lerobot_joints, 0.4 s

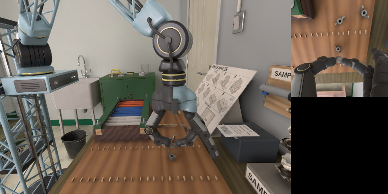R joints 44 50 13 86 -14 45 -15, 681 -445 72, 1 0 -100, 98 -18 1, 14, tips 0 -21 158, 30 101 173, 0 16 160, -30 102 173. Torso joints 566. Camera 596 -820 322, 3 96 -27, 100 -4 -5
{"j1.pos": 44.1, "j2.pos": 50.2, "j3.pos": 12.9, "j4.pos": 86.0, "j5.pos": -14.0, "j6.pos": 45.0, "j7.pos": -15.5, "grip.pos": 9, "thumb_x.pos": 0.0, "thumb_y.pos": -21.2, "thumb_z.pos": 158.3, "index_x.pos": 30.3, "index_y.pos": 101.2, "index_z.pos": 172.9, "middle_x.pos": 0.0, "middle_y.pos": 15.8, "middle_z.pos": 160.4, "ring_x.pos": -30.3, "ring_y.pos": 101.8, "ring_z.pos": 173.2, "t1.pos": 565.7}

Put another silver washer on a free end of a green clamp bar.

{"j1.pos": 37.8, "j2.pos": 42.5, "j3.pos": 13.2, "j4.pos": 98.8, "j5.pos": -13.9, "j6.pos": 40.2, "j7.pos": -7.1, "grip.pos": 0, "thumb_x.pos": 0.0, "thumb_y.pos": -18.0, "thumb_z.pos": 156.6, "index_x.pos": 30.3, "index_y.pos": 100.6, "index_z.pos": 173.2, "middle_x.pos": 0.0, "middle_y.pos": 10.1, "middle_z.pos": 157.8, "ring_x.pos": -30.3, "ring_y.pos": 101.0, "ring_z.pos": 173.6, "t1.pos": 566.0}
